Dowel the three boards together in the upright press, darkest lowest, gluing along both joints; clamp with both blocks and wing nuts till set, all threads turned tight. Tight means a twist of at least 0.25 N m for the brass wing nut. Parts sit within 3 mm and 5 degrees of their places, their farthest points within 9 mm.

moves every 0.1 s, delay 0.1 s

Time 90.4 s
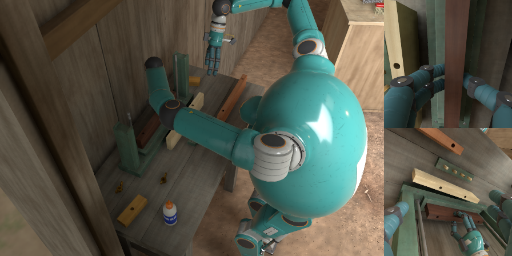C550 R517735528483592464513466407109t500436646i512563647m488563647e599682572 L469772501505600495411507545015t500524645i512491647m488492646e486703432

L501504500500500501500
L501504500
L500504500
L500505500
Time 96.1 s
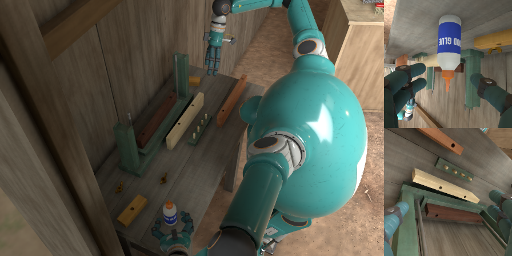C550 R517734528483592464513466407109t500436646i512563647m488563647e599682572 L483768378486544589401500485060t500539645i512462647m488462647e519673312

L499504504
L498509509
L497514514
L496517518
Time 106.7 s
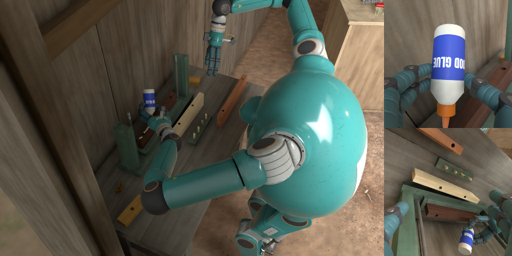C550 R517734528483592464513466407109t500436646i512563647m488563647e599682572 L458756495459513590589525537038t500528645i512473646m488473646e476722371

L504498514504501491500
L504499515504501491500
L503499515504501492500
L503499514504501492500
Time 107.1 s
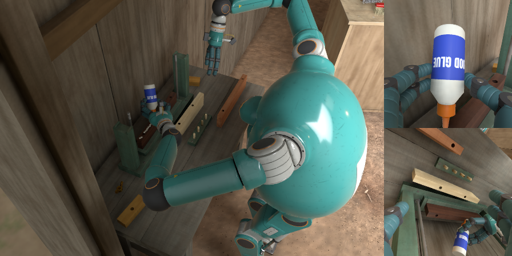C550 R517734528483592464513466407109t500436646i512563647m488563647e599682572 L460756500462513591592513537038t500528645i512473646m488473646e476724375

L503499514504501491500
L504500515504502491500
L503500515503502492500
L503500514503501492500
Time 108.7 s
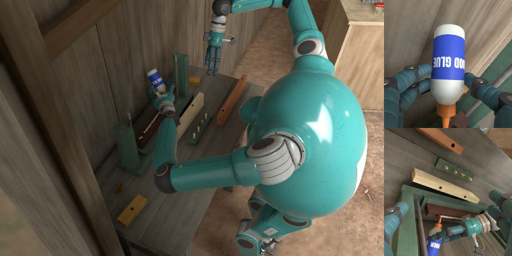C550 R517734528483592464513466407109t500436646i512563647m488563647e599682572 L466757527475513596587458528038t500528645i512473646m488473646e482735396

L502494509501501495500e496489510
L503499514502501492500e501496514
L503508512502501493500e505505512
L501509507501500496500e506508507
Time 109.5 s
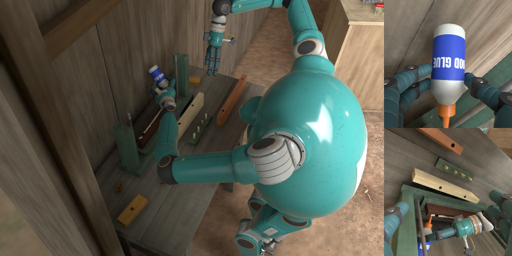C550 R517735528483592464513466407109t500436646i512563647m488563647e599682572 L468758535479512597580444524038t500528645i512473646m488473647e484735404

L495481489
L492477480
L494483484e486478486
Le494488495
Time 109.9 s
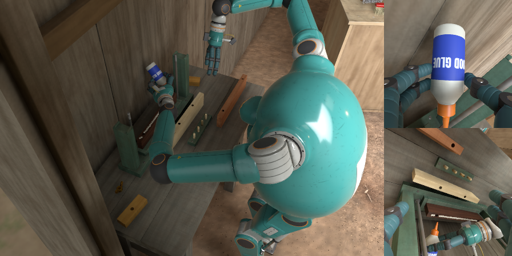C550 R517734528483592464513466407109t500436646i512563647m488563647e599682572 L466750530479512597580445524038t500528645i512473646m488473647e479728400

hold
hold
L500500494499501504500
L501499488497501509500
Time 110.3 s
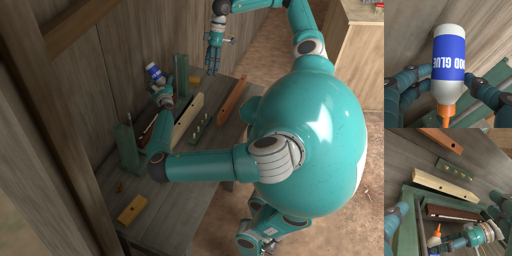C550 R517735528483592464513466407109t500436646i512563647m488563647e599682572 L466750529479512597580445524038t500528645i512473646m488473647e477725398

L501498481496501514500
L501498477496502517500
L501499475495502518500
L501499475495502518500
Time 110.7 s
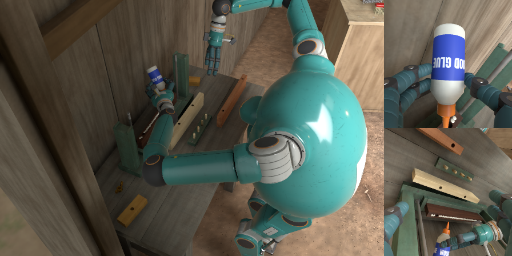C550 R517735528483592464513466407109t500436646i512563647m488563647e599682572 L466749520479514597590465525038t500528645i512473646m488473647e475720392

L501498475495502519500
L501499475495502519500
L501498475495502519500
L502499475495502518500
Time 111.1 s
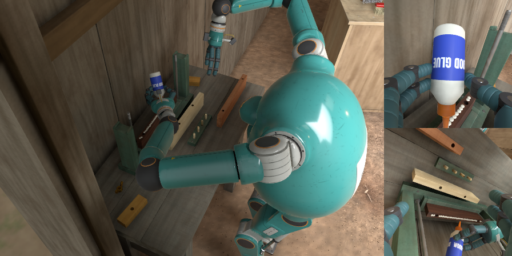C550 R517734528483592464513466407109t500436646i512563647m488563647e599682572 L467749510477515596597494524038t500528645i512473646m488473647e472712384

L502499476495502518500
L501499475495502518500
L501499475495502518500
L501498475496502519500
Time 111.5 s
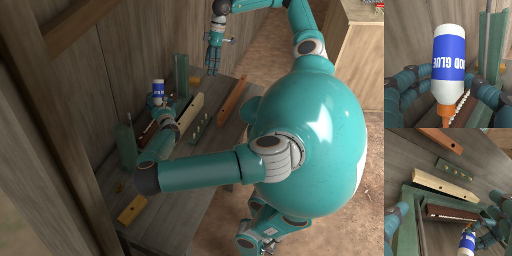C550 R517735528483592464513466407109t500436646i512563647m488563647e599682572 L467748499476516596595523520038t500528645i512473646m488473647e471706376

L502498475496502519500
L502499475495502518500
L501499476495502518500
L501499476495502518500
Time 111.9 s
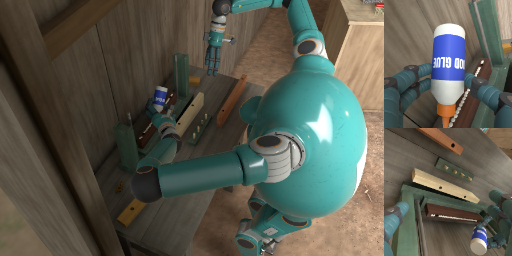C550 R517735528483592464513466407109t500436646i512563647m488563647e599682572 L468748489474515595587547516038t500528645i512473646m488473647e472700368

L501499475495502519500
L502499475495502519500
L502500475495503518500
L502501476495503518500
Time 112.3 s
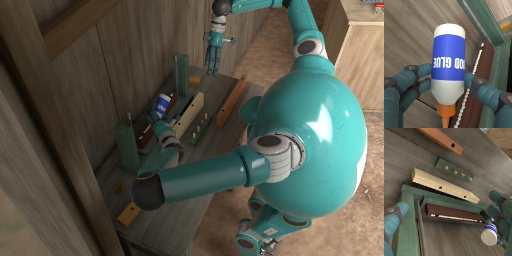C550 R517735528483592464513466407109t500436646i512563647m488563647e599682572 L468748478473515595571570509038t500528645i512473646m488473647e473696360

L502502475495504518500
L502503475495504518500
L503503475495505518500
L503504476495505517500
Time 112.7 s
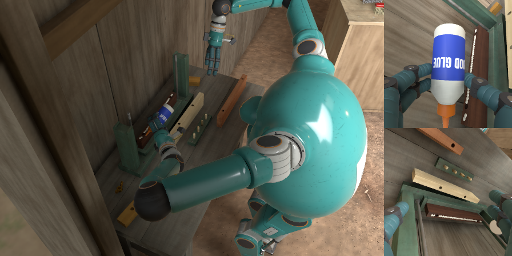C550 R517734528483592464513466407109t500436646i512563647m488563647e599682572 L469749466474515595546589498038t500528645i512473646m488473647e477693352

L503505476495505517500e509494483
L503506476495506517500e509492484
L504506476494507518500
L504507476494506517500
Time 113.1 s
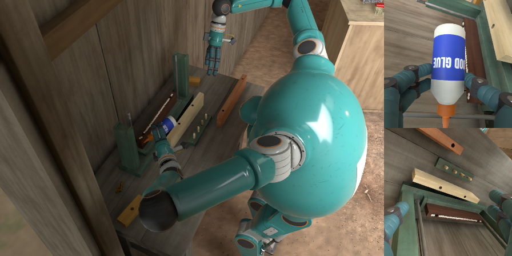C550 R517734528483592464513466407109t500436646i512563647m488563647e599682572 L470751456477516596524597489038t500528645i512473646m488473647e481690344

L504507475494506517500
L503506476494507517500
L503507476494507517500
L503507476494506517500
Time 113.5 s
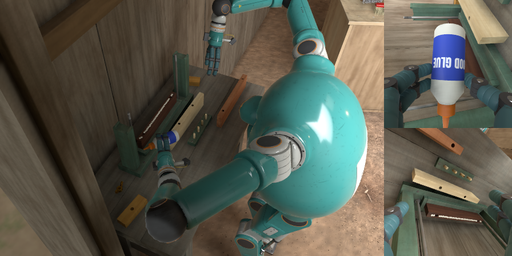C550 R517735528483592464513466407109t500436646i512563647m488563647e599682572 L472754444483520596493597478038t500528645i512473646m488473647e486687337

L504506476495506517500
L504506476495507517500
L504507476494507517500
L504507476494506517500
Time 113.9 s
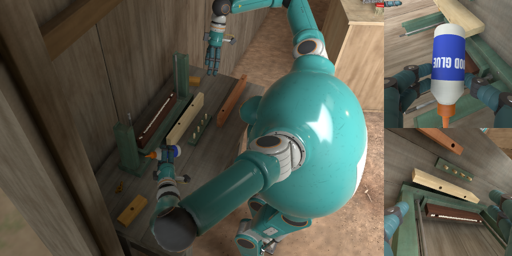C550 R517735528483592464513466407109t500436646i512563647m488563647e599682572 L474757435486524596469591473038t500528645i512473646m488473647e491685330

L503507476494506517500
L503506476494507517500
L504506476494507517500
L504507476494506517500
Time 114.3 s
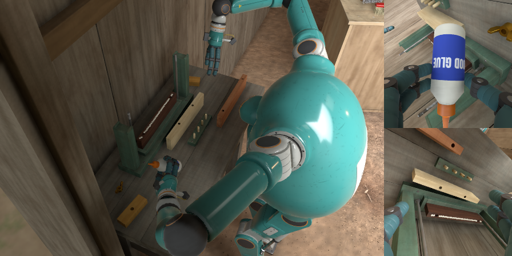C550 R517734528483592464513466407109t500436646i512563647m488563647e599682572 L475760424489529595444577470038t500528645i512473646m488473647e496682325

L504507476494506517500
L504506476494507517500
L504506477494507517500
L504507476494507517500
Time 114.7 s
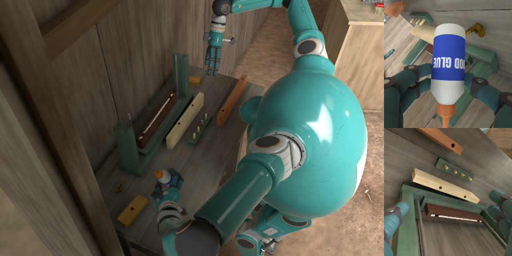C550 R517734528483592464513466407109t500436646i512563647m488563647e599682572 L477763412490535593421554471038t500528645i512473646m488473647e502680321

L504507476494506517500
L504507476494506517500
L504507476494507517500t500479494i500518494
L504507476494507517500
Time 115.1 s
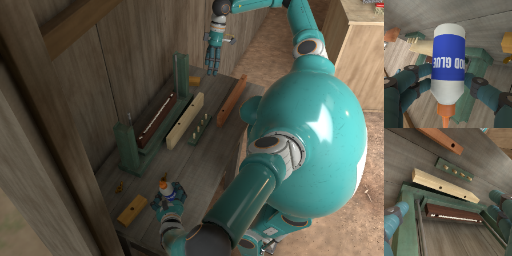C550 R517734528483592464513466407109t500436646i512563647m488563647e599682572 L479767402489541591408529475038t500528645i512473646m488473647e508678317

L504507476494506517500
L504509477494506516500
L503514483495505512500
L502518490497503507500
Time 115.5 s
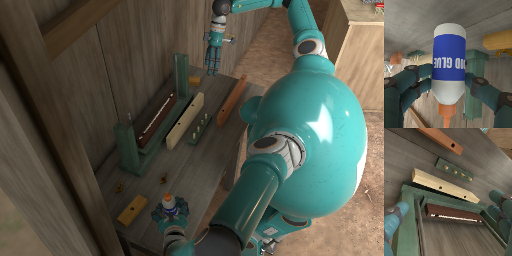C550 R517734528483592464513466407109t500436646i512563647m488563647e599682572 L481771392486545588402504483038t500529646i512474646m488473646e512676315

L500518496
L500514499
L500507500
hold
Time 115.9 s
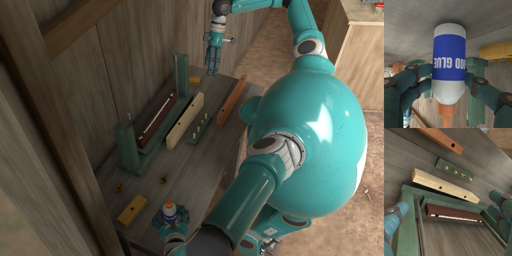C550 R517735528483592464513466407109t500436646i512563647m488563647e599682572 L481778390486546588401500484038t500529646i512474646m488473646e508680317

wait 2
L500501500
L500503500
L500504500
L500505500
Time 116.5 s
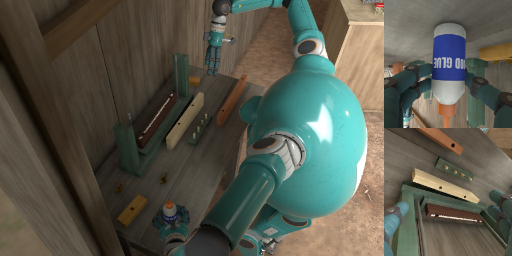C550 R517734528483592464513466407109t500436646i512563647m488563647e599682572 L481779390486546588401500484038t500529646i512474646m488473646e507681317

L500505500
L500500500
hold
L500500500
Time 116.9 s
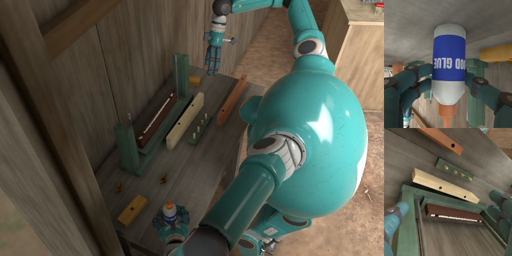C550 R517734528483592464513466407109t500436646i512563647m488563647e599682572 L481779390486545588401499484038t500529646i512474646m488473646e507682317

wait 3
Lt500482494i500514496m500513496
L500501500t500493498i500505499m500505499
Lt500501500i500499500m500499500
Lt500502500i500498500m500498500
L500501500t500503500i500497500m500497500
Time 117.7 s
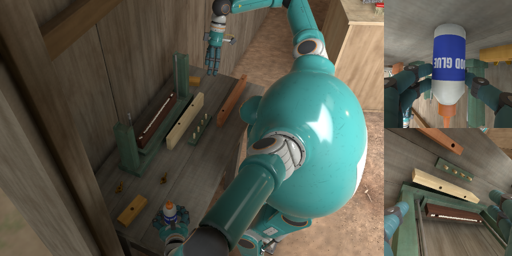C550 R517734528483592464513466407109t500436646i512563647m488563647e599682572 L481779390486546588401500484041t500530646i512472646m488472647e507681317

Lt500504500i500496500m500496500
Lt500508500i500492500m500491500
L501499499i500492500
L502493493
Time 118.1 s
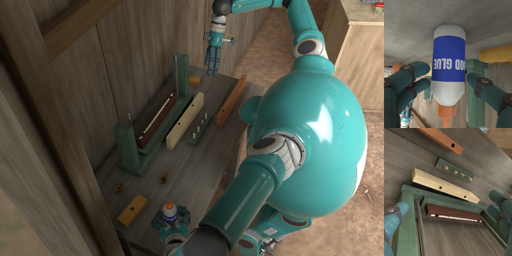C550 R517735528483592464513466407109t500436646i512563647m488563647e599682572 L481779390486546588401500484053t500536646i512466646m488466647e507682317

L502487485
L502484481
L503484481
L503484482
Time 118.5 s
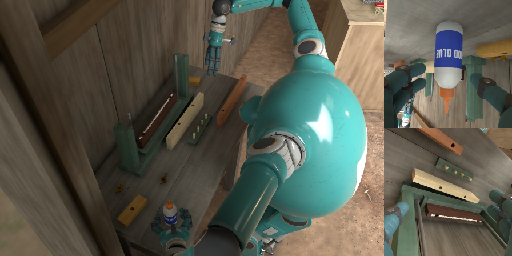C550 R517734528483592464513466407109t500436646i512563647m488563647e599682572 L482775385486546587401500484060t500539646i512462646m488462647e512677315

L503485483
L502491489
hold
hold
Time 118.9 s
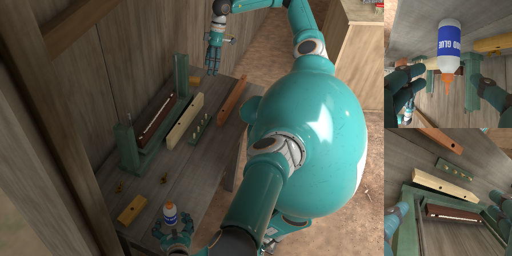C550 R517734528483592464513466407109t500436646i512563647m488563647e599682572 L483769378486546587401500484060t500539646i512462646m488462647e519673313

L500500500
L500498501t500496500i500504500m500504500
L497488507496501500500t500488500i500512500m500512500
L494477514491502500500t500488500m500512500
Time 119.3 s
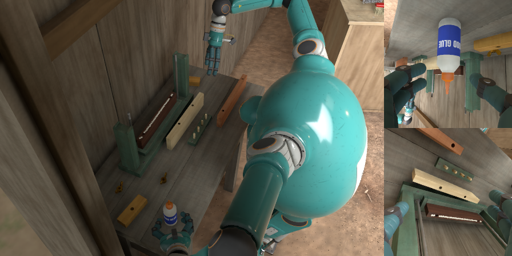C550 R517735528483592464513466407109t500436646i512563647m488563647e599682572 L483768378487547587401500485056t500537646i512464646m488464647e519673312

L492468519487503500500t500488500i500512500m500512500
L491463522485503499500t500488500i500511500m500512500
L490461523485503499500t500497499i500501500m500502499
L490463523485503500500t500490497i500507499m500508498
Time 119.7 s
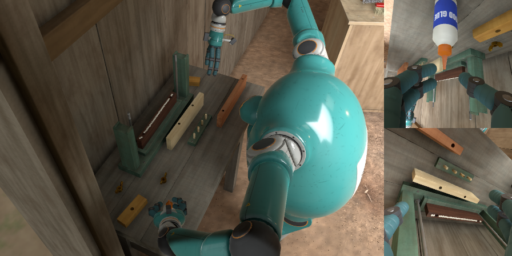C550 R517734528483592464513466407109t500436646i512563647m488563647e599682572 L480755386490563577401498489026t500522646i512478646m488479647e529664312

L491464523486503500500t500499500i500502500m500501500e501483509
L491463524486503499500t500492498i500506499m500506499e497492506
L490461525485503499500t500501502i500501501m500500501e490501503
L491463529484504499500t500497499i500503499m500503499e476513502
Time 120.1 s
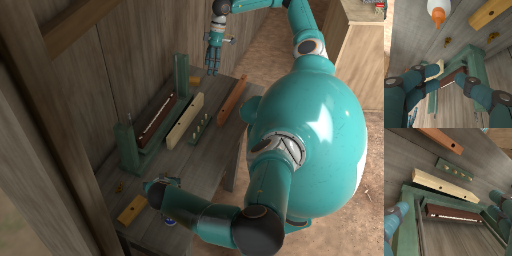C550 R517735528483592464513466407109t500436646i512563647m488563647e599682572 L476739396494579562400497495017t500516644i512482646m488483646e530657316

L493466535482504499500t500490496i500509497m500508497e455529504
L498479541483503499500t500498500i500502500m500501500e436547512
L504497546486501500500t500495498i500504499m500504499e427556525
L511514548489501500500t500507503i500496502m500496502
